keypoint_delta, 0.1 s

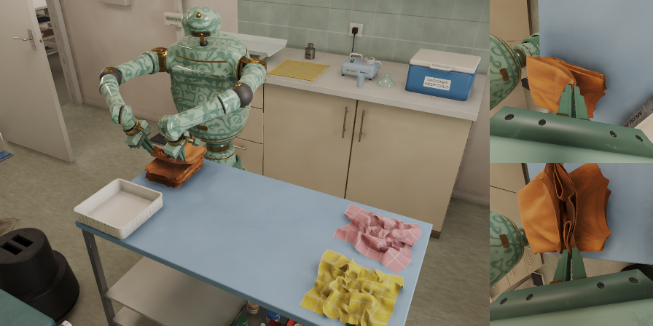R -404 871 1539, 36 88 30, -33 42 -84, 6. L -268 869 1470, 4 88 47, -48 43 -77, 3. Base. Camera 1001, -1 52 85, 100 2 0

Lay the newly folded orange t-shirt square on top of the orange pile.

R501499499498501497501497505 L500499500502497504497501497 B500500500
